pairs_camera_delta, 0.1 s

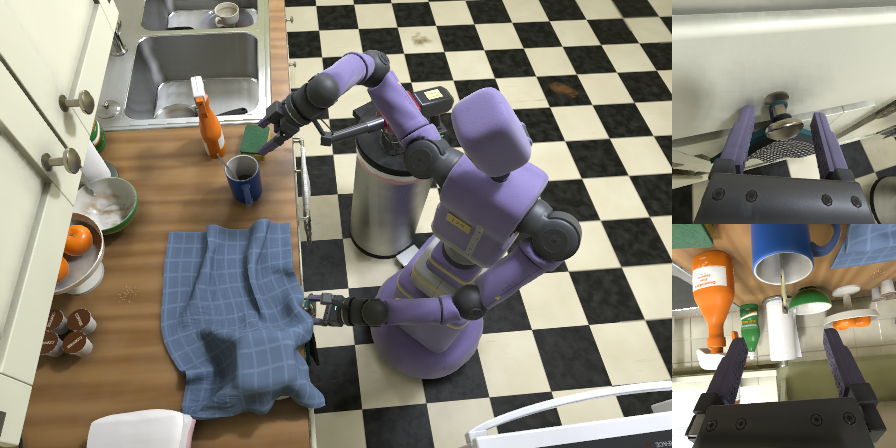R -156 -189 1007, -73 39 56, 7 86 -51, 68. L -65 216 1180, -88 4 47, 22 -84 50, 49. Camera 1155, 2 -51 -86

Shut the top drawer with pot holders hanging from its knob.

R: position x=+1 y=-1 z=+0 grip=+1 | L: position x=+2 y=-1 z=+0 rotation rx=+0.0 ry=+0.0 rz=+0.0
